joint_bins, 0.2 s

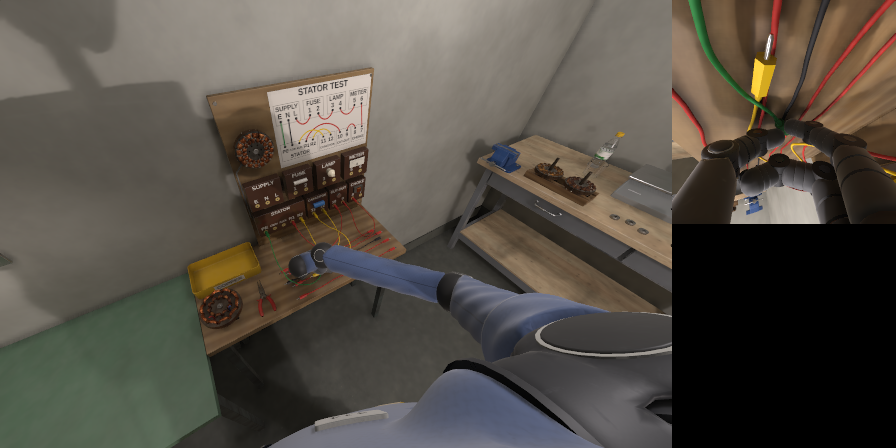R joints 30 29 -58 95 -38 -98 69, 768 -216 28, 48 -53 -71, 87 41 28, 0, tips 0 -10 173, 15 9 173, -15 -25 120. Torso joints 933. Base. Head -20 45. Camera 133 -33 931, 66 -23 -72, -34 -94 0

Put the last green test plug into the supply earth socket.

128 128 129 128 128 128 128 0 128 128 128 128 128 128 128 128 128 128 128 128 128 128 128
